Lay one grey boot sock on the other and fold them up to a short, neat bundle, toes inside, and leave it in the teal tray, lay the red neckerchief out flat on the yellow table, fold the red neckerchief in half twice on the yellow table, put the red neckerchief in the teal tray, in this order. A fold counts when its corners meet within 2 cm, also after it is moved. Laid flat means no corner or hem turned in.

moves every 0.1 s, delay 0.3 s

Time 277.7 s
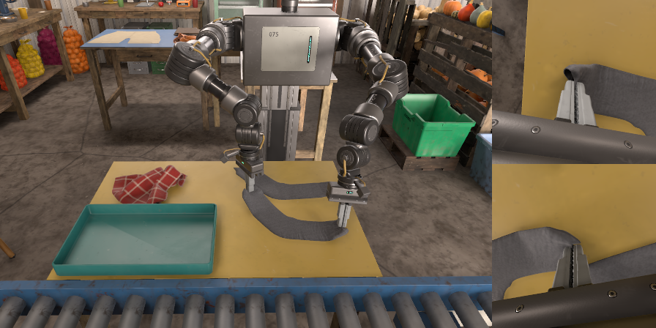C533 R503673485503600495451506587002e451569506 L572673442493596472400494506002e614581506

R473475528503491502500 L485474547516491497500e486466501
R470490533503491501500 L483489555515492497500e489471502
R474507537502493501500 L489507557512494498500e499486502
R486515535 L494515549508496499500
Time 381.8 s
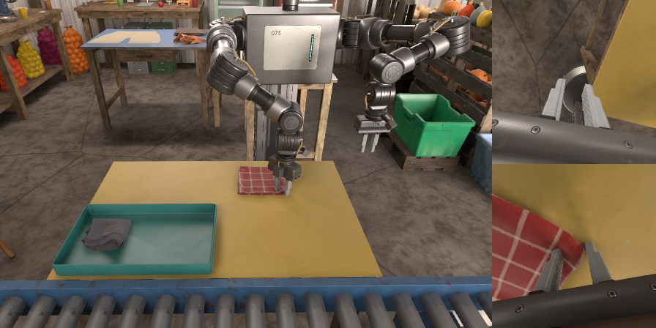C533 R532687492498600502572503430027e484581499 L608655511500600500400500492025e659560527

R495504504500500500492
R494504505
R495504505
R495504505500500500495
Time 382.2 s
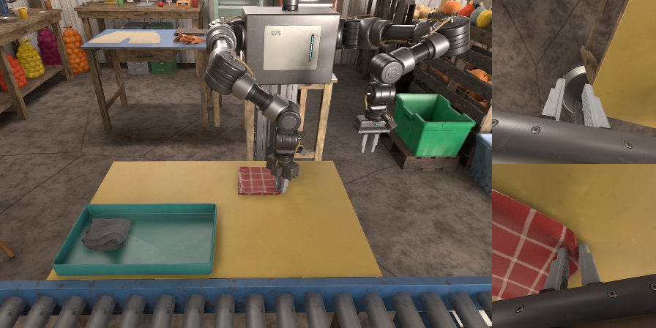C533 R531687494498600502572502430010e482581499 L608655511500600500400500492025e659560527

R495504504
R496504503
hold
hold
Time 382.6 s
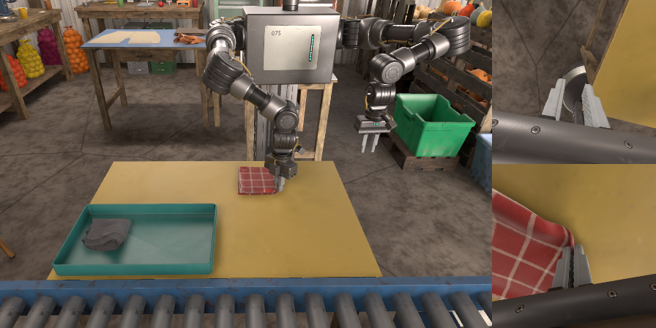C533 R529687495499600501572502430002e481581499 L607655511500600500400500492025e659560527

R498497498500502500500
R499488492499505499500
R499478477499513499500
R497474463499522499500
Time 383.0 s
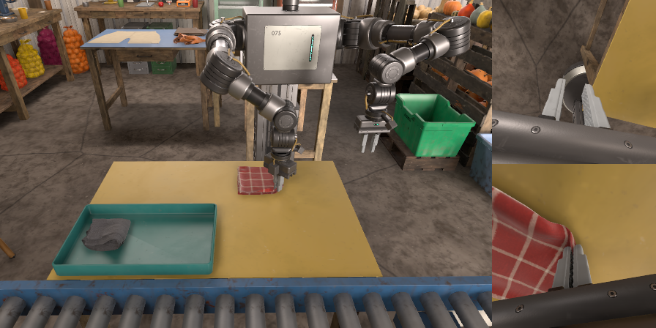C533 R529686495499600501571502430002e480581499 L608655511500600500400500492025e659560527

R489480453499532500500
R479489450500539500500
R466497454500543500500
R456499460500545500500
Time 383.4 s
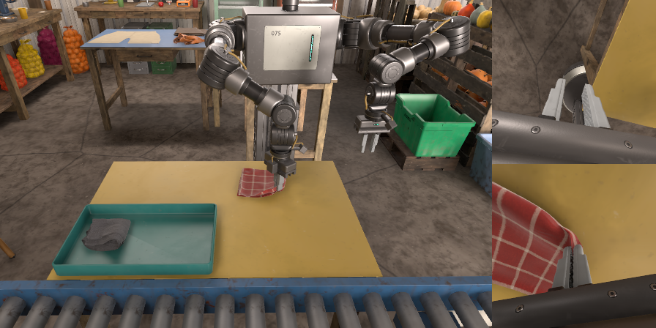C533 R527678483500600500550500414002e477576499 L608654511500600500400500492025e659559527

R450497471499545500500
R447493479499545500500
R445489484499543500500
R444488486500540500500
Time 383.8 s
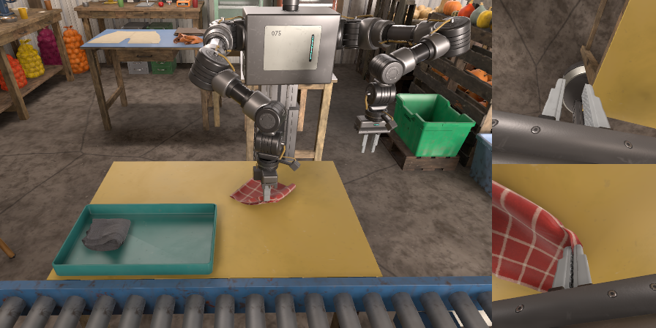C533 R512677467500600500493500400002e468579499 L607655510500600500400500492025e659559527

R443488486500536500500
R443490486500532500500
R442494483500526500500
R444498480500520500500
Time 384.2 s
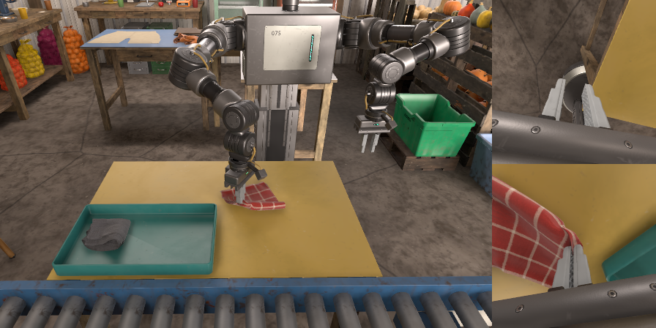C533 R490673461501600500441500419002e452578502 L607655511500600500400500492025e659559527

R445501476499514501500
R446503473497509501500
R447508471492505502500
R448512468488503503500
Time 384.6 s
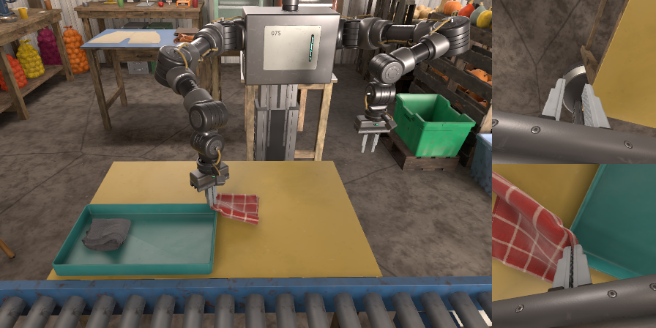C533 R468671454501600499420500440002e443578505 L607655511500600500400501492025e659559527

R448512465484499504500
R450509462483496505500
R456508464484496505500
R461510468486497504500
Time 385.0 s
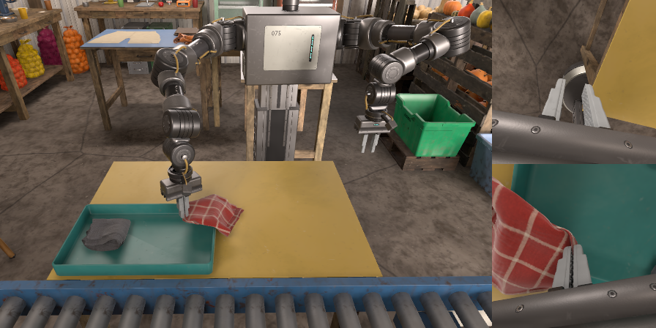C533 R447675441497599486418490444002e439582507 L607655511500600500400500492025e659559527

R466512473488498503500
R470513477489498503500
R477511482491499503500
R483508486493499502514
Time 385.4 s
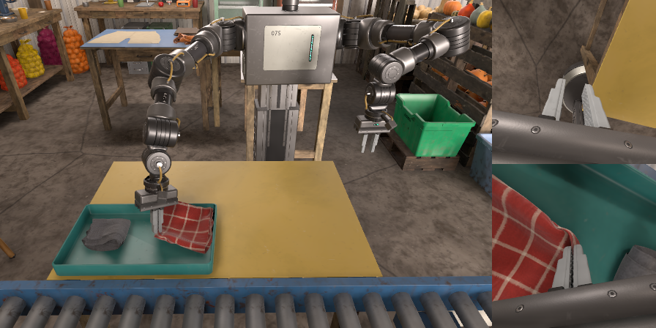C533 R431679429493595468421476444002e438588508 L607655511500600500400500492025e659559527

R491503491
R495499494498500500528
R495498496
R492497495e511506496
